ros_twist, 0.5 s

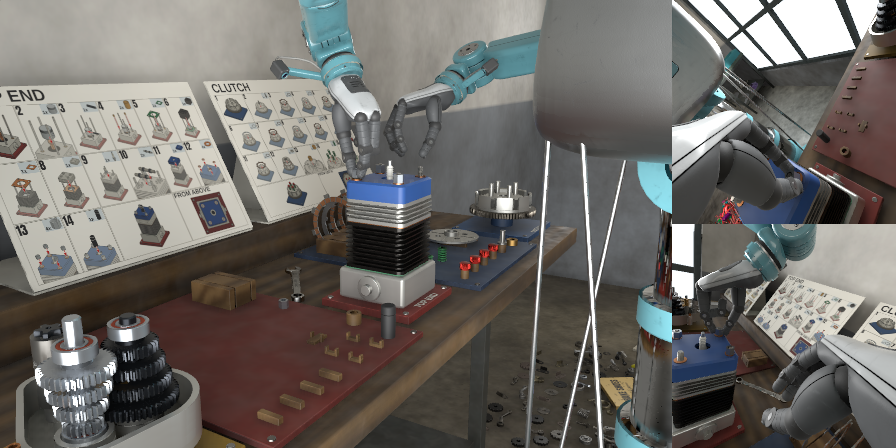R 516 -30 210, -32 39 -86, 52 84 19, 21, tips 15 29 125, 21 65 125, 4 65 125. L 432 155 202, 0 -1 -100, 100 -6 0, 1, tips 15 -36 124, 16 -59 125, 7 -45 63. Base. Camera -312 704 340, 80 -55 -23, -57 -82 -1

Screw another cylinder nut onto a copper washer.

right_twist: {linear: {x: 0.000, y: 0.000, z: 0.000}, angular: {x: 0.00, y: 0.00, z: 0.00}}
right_gripper: {position: 0.021}
right_thumb: {thumb_x: 0.000, thumb_y: 0.000, thumb_z: 0.000}
right_index: {index_x: 0.000, index_y: 0.000, index_z: 0.000}
right_middle: {middle_x: 0.000, middle_y: 0.000, middle_z: 0.000}
left_twist: {linear: {x: 0.000, y: -0.001, z: 0.000}, angular: {x: 0.00, y: 0.02, z: -0.20}}
left_gripper: {position: 0.000}
left_thumb: {thumb_x: 0.000, thumb_y: 0.000, thumb_z: 0.000}
left_index: {index_x: 0.000, index_y: 0.000, index_z: 0.000}
left_middle: {middle_x: 0.000, middle_y: 0.000, middle_z: 0.000}
cmd_vel: {linear: {x: 0.000, y: 0.000}, angular: {z: 0.000}}
